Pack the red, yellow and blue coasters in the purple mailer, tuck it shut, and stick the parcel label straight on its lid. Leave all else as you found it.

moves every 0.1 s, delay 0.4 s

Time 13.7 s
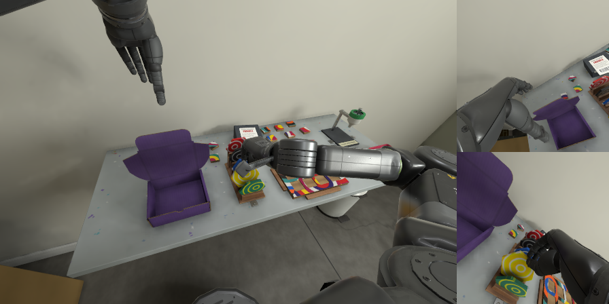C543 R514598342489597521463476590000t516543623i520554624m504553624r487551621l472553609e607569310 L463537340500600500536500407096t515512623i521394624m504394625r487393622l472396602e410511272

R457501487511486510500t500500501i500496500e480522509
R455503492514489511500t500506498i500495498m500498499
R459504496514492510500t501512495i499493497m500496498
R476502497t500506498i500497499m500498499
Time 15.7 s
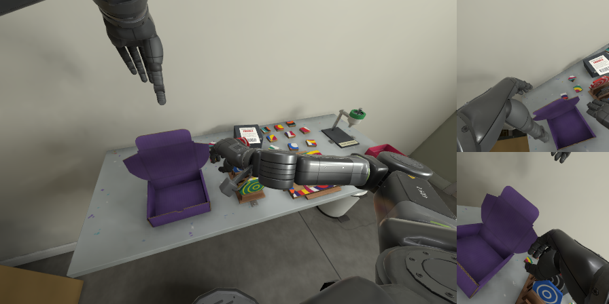C543 R495596341472590532448458574017t515531624i521563626m504563625r487564622l472565609e598578315 L463537340500600500536500407096t515512623i521394624m504394625r487393622l472396602e410511272

R526509517498512497500
R515520510499507498500
R506528504
R500526499
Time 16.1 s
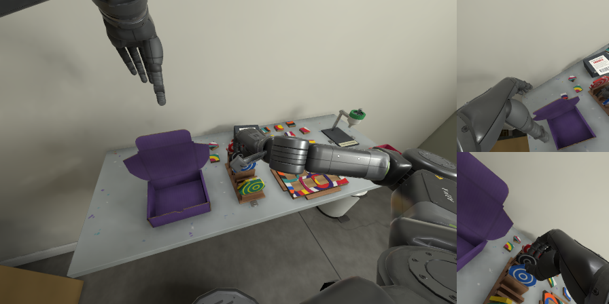C543 R512595352485593533466464587018t515530624i521563626m504563625r487564622l473566609e605572311 L463537340500600500536500407096t515512623i521394624m504394625r487393622l472396602e410511272

R499517498
R499507498
hold
R499499499
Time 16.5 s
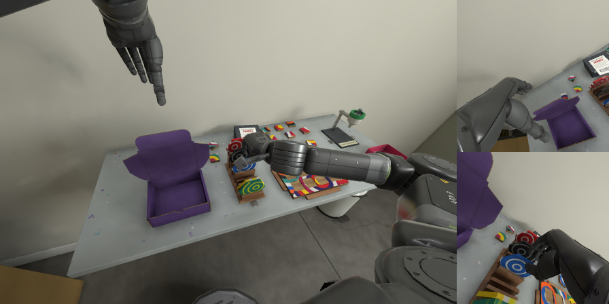C543 R518605356490594533473466590018t515530624i521563626m504563625r487564622l473566609e608574307 L463537340500600500536500407096t515512623i521394624m504394625r487393622l472396602e410511272

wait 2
R500500499t500504500i500494500m500495500r500495500l500495500
R500501499500501500500
Rt500504500i500494500m500495500r500495500l500494500
R499500498t500504500i500494499m500495500r500495500l500494500
Rt500504500i500494500m500495500r500495500l500494500
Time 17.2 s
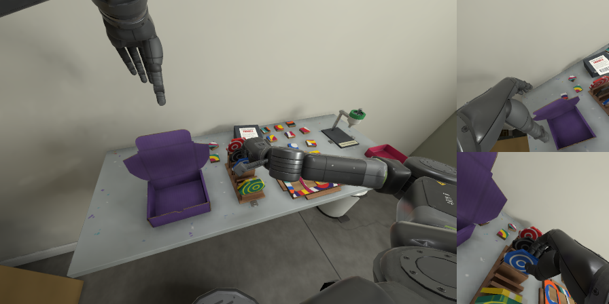C543 R517607356490594533473466590018t515530624i521563626m504563625r487564622l473566609e608575307 L463537340500600500536500407096t515512623i521394624m504394625r487393622l472396602e410511272

R499497499t500499500i500497500m500495500r500495500l500494500
R499492499499500500500t500503499i500497499m501499499r500494500l500495500
R499485499498500499500t501511496i499495497m501498498
R498472498497499499500t502518494i499492496m501497497
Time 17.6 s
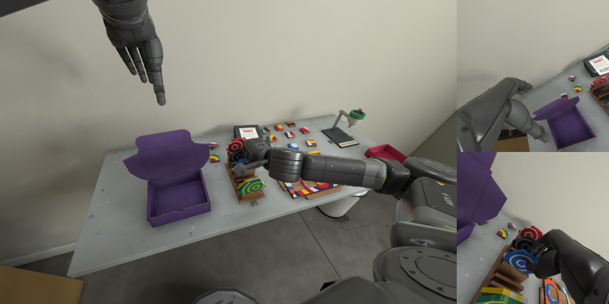C543 R518608356490594533474466590007t515534624i521556626m504557625r487558622l472559609e607575307 L463537340500600500536500407096t515512623i521394624m504394625r487393622l472396602e410511272

R495463496496498499500t502518494r501497499
R486463491497494500500i499491496m500496498r501496498e492487512
R475471484500489502500i499490496e490492512
R467482479504486504500e489500510
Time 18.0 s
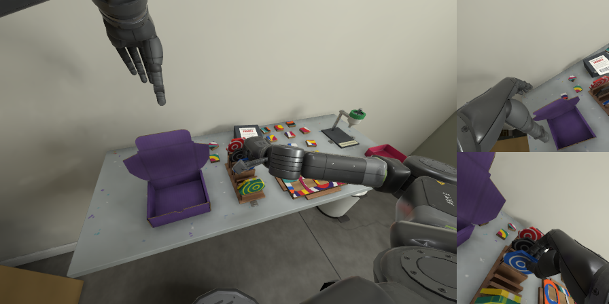C543 R517606356491595531474467591005t515535624i521554626m504555625r487552622l472553610e607574308 L463537340500600500536500407096t515512623i521394624m504394625r487393622l472396602e410511272

R462490476506484505500t500515494i500489496r500499499
R460495475506483505500
R460498476506483505500
R459501479506483506500
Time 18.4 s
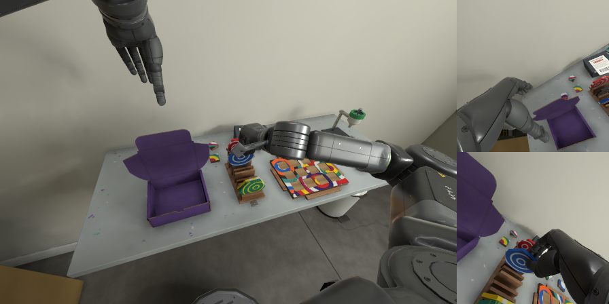C543 R512592353488595527466470589003t516537624i520555625m504555625r487550621l472552610e604570312 L463537340500600500536500407096t515512623i521394624m504394625r487393622l472396602e410511272

R458504481507482506500
R457508484507482506500e483517506
R457510487507483506500e482517505
R456514489506483506500e480519504
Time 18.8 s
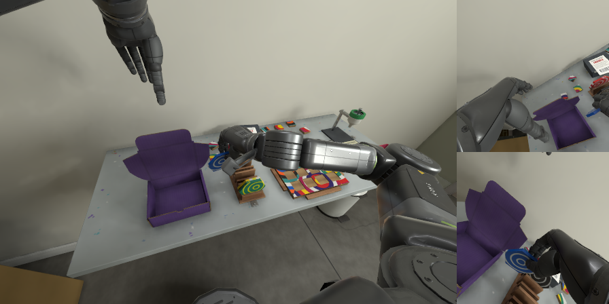C543 R496590344475592531449461577003t516537624i521555625m504555625r487550621l472552610e598574316 L463537340500600500536500407096t515512623i521394624m504394625r487393622l472396602e410511272

R456516491506483506500e479520503
R460516492506485505500
R465513493505486505500
R474509495504490504500
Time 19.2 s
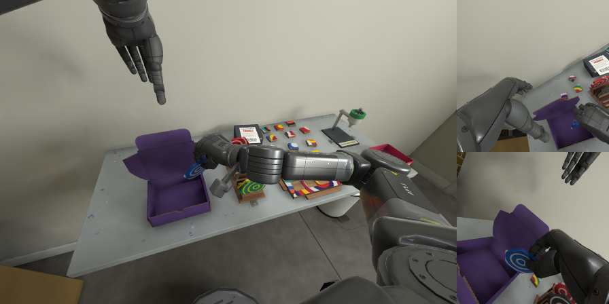C543 R476593337458586531435448556003t516537624i521555625m504555625r487550621l472552610e588583319 L463537340500600500536500407096t515512623i521394624m504394625r487393622l472396602e410511272

R484505497502494503500
R492502498501497501500
hold
R500499499
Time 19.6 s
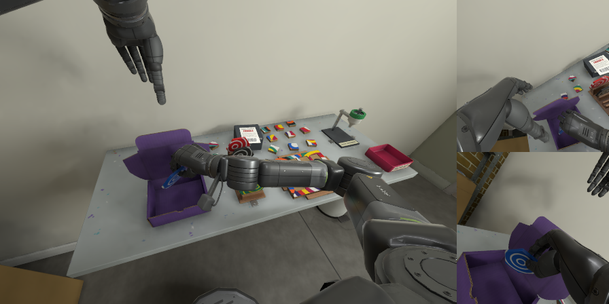C543 R462599334448581527429441539003t516537624i521555625m504555625r487551621l472552610e582588320 L463537340500600500536500407096t515512623i521394624m504394625r487393622l472396602e410511272

hold
hold
R500503499
R499508500
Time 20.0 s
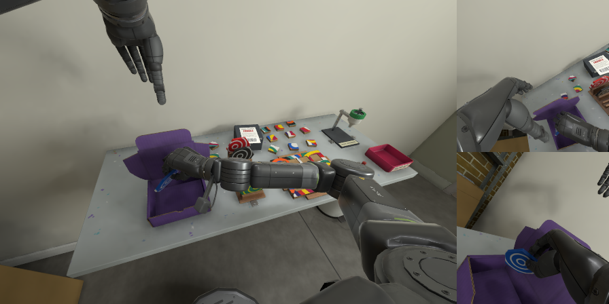C543 R457600333445579526428439534003t516537624i521555625m504555625r487551621l472552610e579590321 L463537340500600500536500407096t515512623i521394624m504394625r487393622l472396602e410511272

R499518501
R499526501
R499529499
R500527499t499515495m500497499r501499500
R500520498
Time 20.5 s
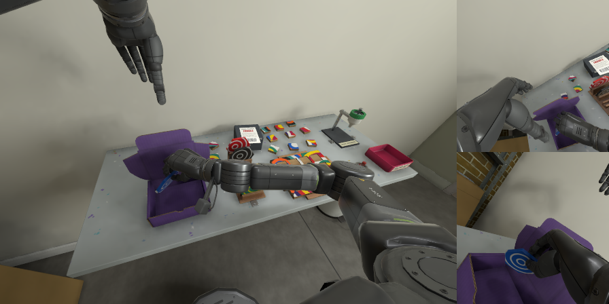C543 R457603334444579526428439534003t516537624i521555625m504555625r487551621l472552610e579591320 L463537340500600500536500407096t515512623i521394624m504394625r487393622l472396602e410511272

R500515499t499512496i499492497m500498499e500505496
R499510499499500497500t500504498i500498499m500499499r500499499e497496504
R499508500497500492500t501500500i500501500m500500499r499500499l500501500e494488510
R502510498494500488500t501499500i500502500m500501500r499501500l500502500e493483514
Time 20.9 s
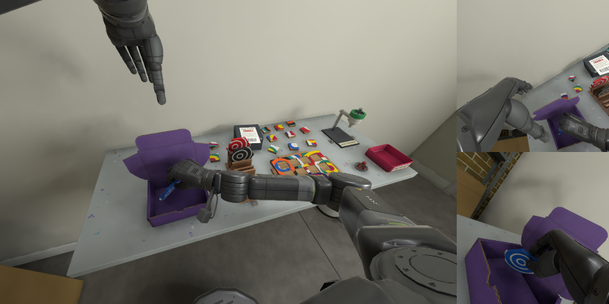C543 R457614334445579526428439534003t516536624i521555625m504555625r487551622l472552610e580597316 L463537340500600500536500407096t515512623i521394624m504394625r487393622l472396602e410511272

R506513496494500486500t500499499i500503500m500503500r500502500l500503500e495481514
R508515495494500486500t500499499i500503500m500503500r500503500l500503500
R508514494494500487500t500496499i500508500m500508500r500503499l501506500
R507514495494500489500t500490500i500514500m500510500r499516500l500515500
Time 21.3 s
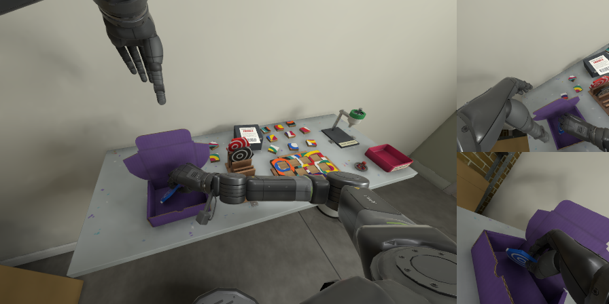C543 R457620334452585522423447536007t516534624i521556625m504555624r487551621l472553609e578595318 L463537340500600500536500407096t515512623i521394624m504394625r487393622l472396602e410511272

R507512496495500490500t499488500i500517500m500517501r499523501l500517500
R507506496497500493500t499492500i500510500m500510501r501516501
R507502495498500495500t500498500i500502500m500505501r501506500l500507499
R505500496m500499500
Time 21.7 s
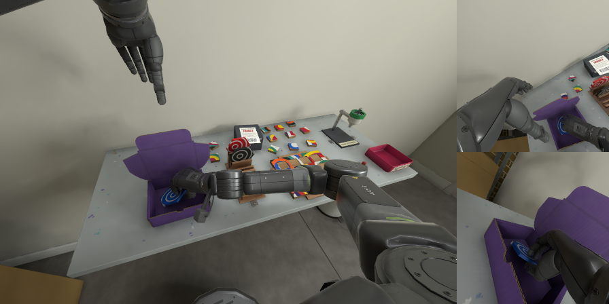C543 R461626332466593516416463540017t516529624i521561625m504561624r487555621l473558610e577590321 L463537340500600500536500407096t515512623i521394624m504394625r487393622l472396602e410511272

Rm500499500
hold
hold
R499492499t500505500i500496500m500495500r500495500l500494500
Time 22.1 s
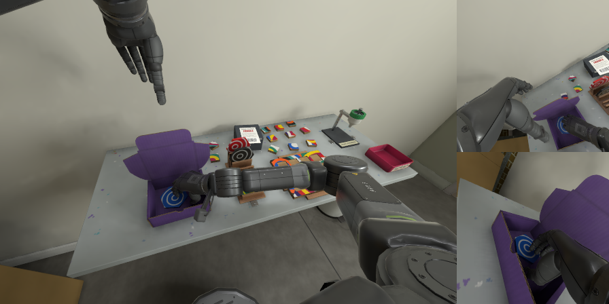C543 R464629331475596511413473541037t515521624i521573625m504573625r487573621l472574609e576588323 L463537340500600500536500407096t515512623i521394624m504394625r487393622l472396602e410511272

R500483499t500510500i500490500m500490500r500489500
R506470499500502500500t500503500i500499500m500499500r500495500
R514461498499506499500i499500500m500499500r500499500
R528462497498512498500t500502500i500497500m500496500r500497500l500495500e517479501
R540469497498516497500t500503500i500496500m500495500
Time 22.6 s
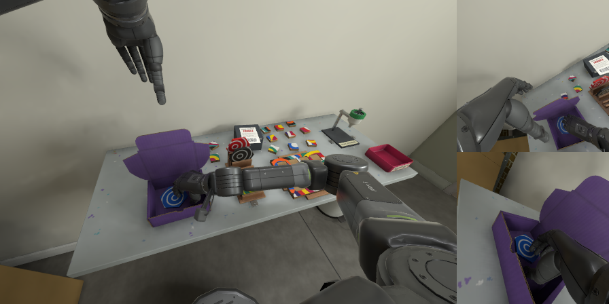C543 R465627331475596512413473541031t515524624i521570625m504570625r487570621l472571609e576587323 L463537340500600500536500407096t515512623i521394624m504394625r487393622l472396602e410511272

R547477498497519497500i500496500m500496500
R548482499497520497500i500499500m500499500
R547486502497520497500t500505499i500497499m500498499
R545488506497520497500t500501500i500498500m500499500
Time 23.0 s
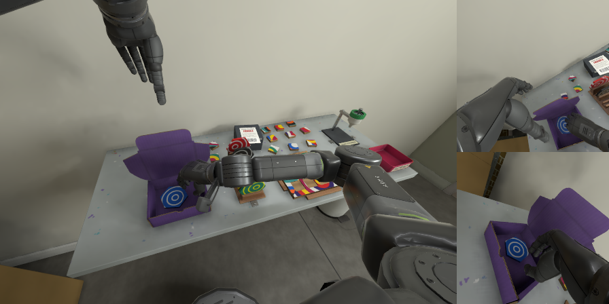C543 R473614330478597512418475551023t515527624i521566625m504564625r487564622l472566609e580581324 L463537340500600500536500407096t515512623i521394624m504394625r487393622l472396602e410511272

R544490511496520497500t500501500i500499500e526484486
R543491514496520497500t500506498i500497499m500498499e524482486
R541492517497520496500t499500500i500501500m500499500
R540494518497520496500t500505499i500498500m500499500
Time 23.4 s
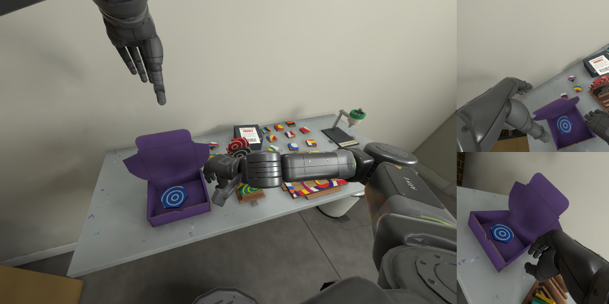C543 R492607331485598514434480572016t516531624i521562625m504562625r487562621l472564609e592575320 L463537340500600500536500407096t515512623i521394624m504394625r487393622l472396602e410511272

R535498517497517497500t501508498i500496499m500498499
R528502514498514498500t501511497i500494498
R516509508499508498500t499495502i500502501m500502501
R506512503t499491503
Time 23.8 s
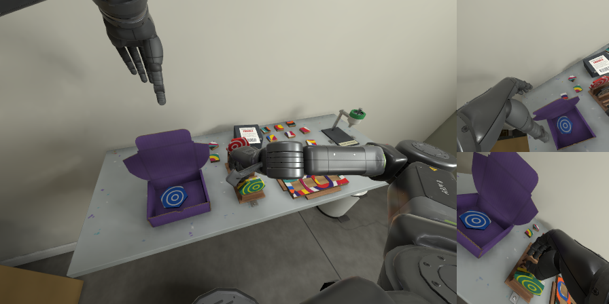C543 R510604337493599512456486589012t515534623i521561625m504560625r487562621l472564609e602569314 L463537340500600500536500407096t515512623i521394624m504394625r487393622l472396602e410511272

R500509500500501500500
R499503499m500501500
R499499499500500500500
hold
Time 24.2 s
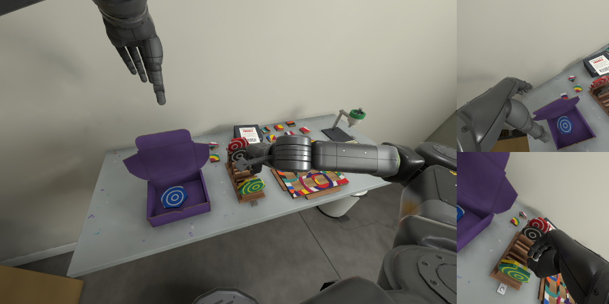C543 R520606342497599510471490595006t515538623i521559624m504560625r487562621l472564609e607566310 L463537340500600500536500407096t515512623i521394624m504394625r487393622l472396602e410511272

hold
R499502499
R499506500
R499507500
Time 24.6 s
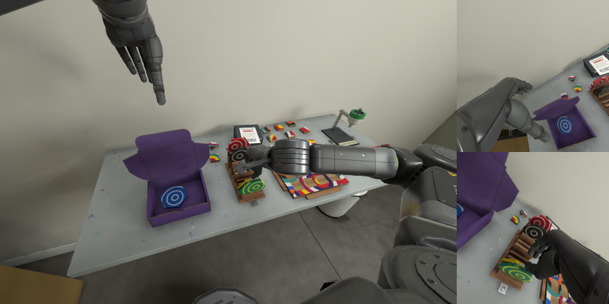C543 R520608343497599510472490595015t515532624i521561625m504562625r487562621l472564609e608567309 L463537340500600500536500407096t515512623i521394624m504394625r487393622l472396602e410511272

R499505500
R499504502498500499500
R498504506496500498500
R496504510495500498500t500497501
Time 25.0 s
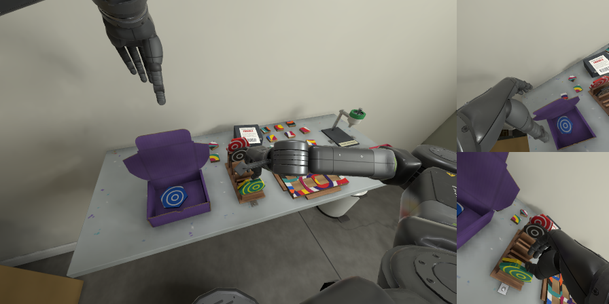C543 R520609343497599510472490595014t515532624i521561625m504562625r487562621l472564609e608568309 L463537340500600500536500407096t515512623i521394624m504394625r487393622l472396602e410511272

R496504513494500498500t500496501
R496504512493500498500t500495502
R497504510493500497500t500494502
R498501506494500498500
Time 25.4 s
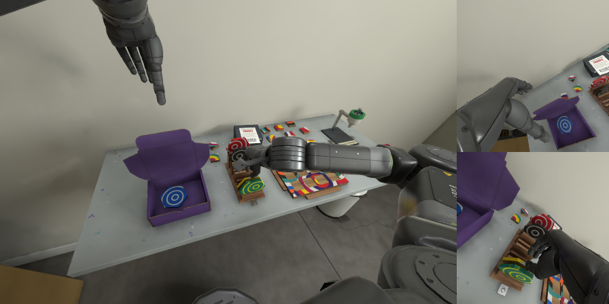C543 R520610345498600507472493596012t515535623i521561625m504562625r487562621l472564609e607568310 L463537340500600500536500407096t515512623i521394624m504394625r487393622l472396602e410511273

R499497502496500498500
hold
Rt500501499
R499498498t500502499
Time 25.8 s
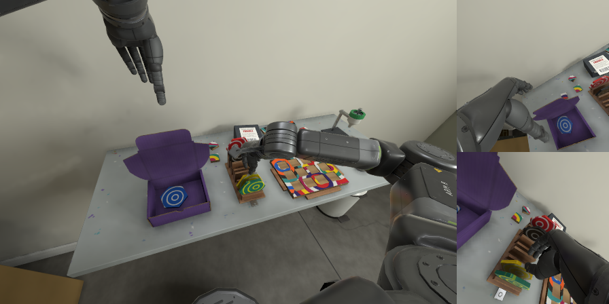C543 R518610349501600497472503596017t515530625i521561625m504562625r487562621l472564609e603568313 L463537340500600500536500407096t515512623i521394624m504394625r487393622l472396602e410511273

Rt500502499
Rt500502500
R502499496499500500500
R506501490497500500500
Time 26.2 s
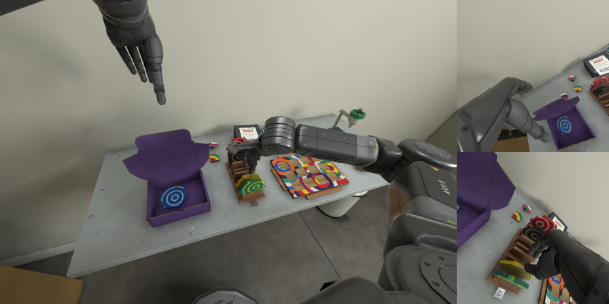C543 R518609349502600495472506596017t515530625i521561625m504562625r487562621l472564609e602568314 L463537340500600500536500407096t515512623i521394624m504394625r487393622l472396602e410511272

R507504488497500499500
R505507490497500499500e503496497
R501510494
R500510497500500500500
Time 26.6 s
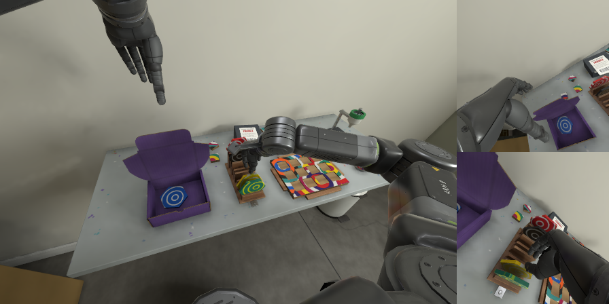C543 R519609348502600494472507596015t515532625i521561625m504562625r487562621l472564609e602568314 L463537340500600500536500407096t515512623i521394624m504394625r487393622l472396602e410511272

R500508498502500500500t500506500i500495500m500495500r500495500l500496500
R500503497504500501500
R500501496505500501500t500506500i500494500m500495500r500495500l500496500
R500500496505500502500t500506500i500494500m500495500r500495500l500496500
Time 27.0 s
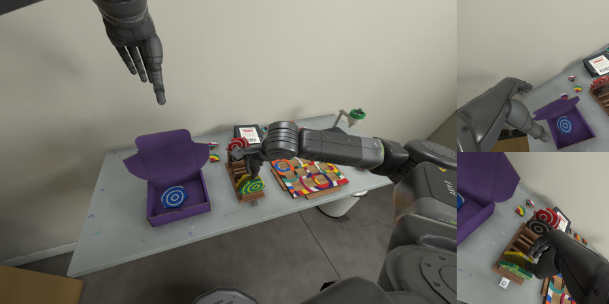C543 R521613345503599490472510595015t515532625i521561625m504562625r487562621l472564609e604567313 L463537340500600500536500407096t515512623i521394624m504394625r487393622l472396602e410511272

R500500497505500502500t500502499i500498499m500499500r500494500l500494500
R500499498505500501500t501509497i500496498m500499499l501494500
R500497498504500501500t501516494i499493497m500498498r501498499
R499491498t502520492i499491496m500496497r501498499
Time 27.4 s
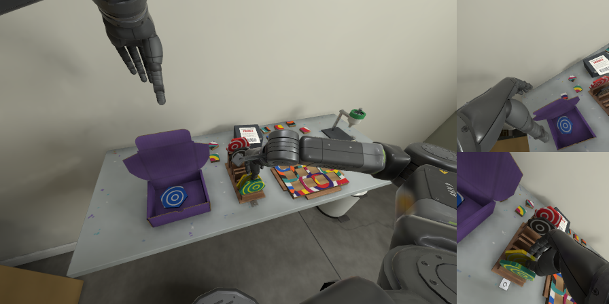C543 R521614344502600496472505596006t515536625i521557626m504557626r487557622l472560609e606568311 L463537340500600500536500407096t515512623i521394624m504394625r487393622l472396602e410511272

R499479499t501518493i499490496m500496498r501497499
R499466498501500500500i499489496m501495498r500497499l500499500
R492461497503498501500
R481464495504495503500
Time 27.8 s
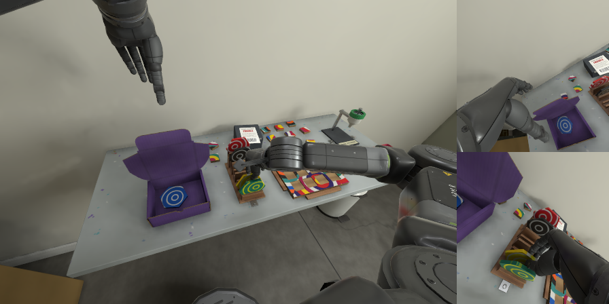C543 R521614344499600502472498596004t516538625i521556626m504557625r487554622l473553609e607568310 L463537340500600500536500407096t515512623i521394624m504394625r487393622l472396602e410511272

R468473493506491505500
R457481491508488506500
R452488490509486507500e476507518
R454494491509485508500e479509513
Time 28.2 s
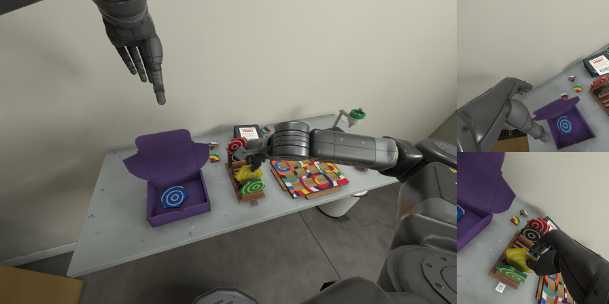C543 R519601344498600504470495595003t516539624i521557626m504556625r487553622l473552609e606565311 L463537340500600500536500407096t515512623i521394624m504394625r487393622l472396602e410511272

R458498491509485508500e484511509
R462503491509485508500e486514506
R465504492509485508500e489515503
R466505492509485508500e490516502
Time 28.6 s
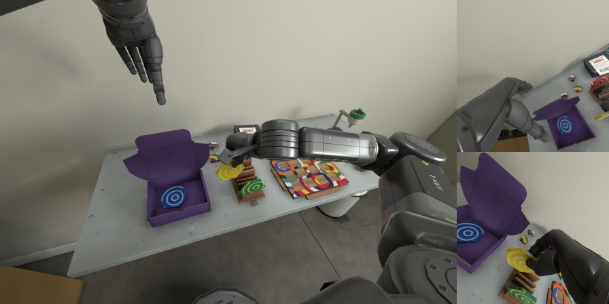C543 R502595341488598514455482588003t516539624i520557626m505556625r487553622l473552609e598567318 L463537340500600500536500407096t515512623i521394624m504394625r487393622l472396602e410511272

R465505492509485508500e489516502
R465505491509485508500e488516502
R465505492509486508500e487517501
R466505492509486508500e487517501
